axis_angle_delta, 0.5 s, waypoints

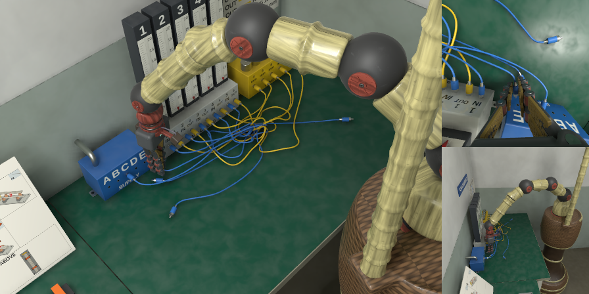R 597 474 52, 4 3 -100, -64 77 0, 12. Base. Camera -396 584 1186, 64 -20 -74, -36 -93 -6

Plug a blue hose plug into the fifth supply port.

position: -0.4 1.8 0.6; rotation: 0.01 -0.01 -1.00 16.0; gripper: 0.0
base: 0.0 0.0 0.0
